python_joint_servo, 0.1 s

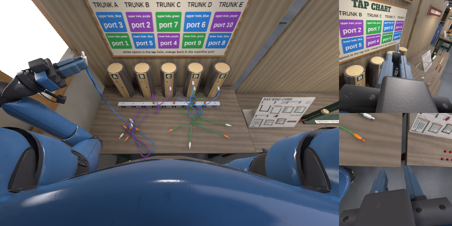R joints 87 -5 130 30 -106 -91, 208 -549 1093, 50 -22 -84, 20 -91 36, 36. L joints 51 28 134 102 -95 -18, 430 304 1474, 62 -79 -2, -79 -62 0, 15. Torso joints 831. Base. Head 0 62. Camera 95 0 1738, 47 0 -88, 0 -100 0
right.servo_j([1.513, -0.093, 2.267, 0.529, -1.848, -1.581])
right.gripper.move(0.036)
left.servo_j([0.893, 0.482, 2.331, 1.781, -1.664, -0.317])
left.gripper.move(0.015)
torso.move(0.831)
base.move(0.000, 0.000, 0.000)
head.move(0.000, 1.081)

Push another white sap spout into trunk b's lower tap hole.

left.servo_j([0.883, 0.647, 2.283, 1.842, -1.642, -0.195])
left.gripper.move(0.000)
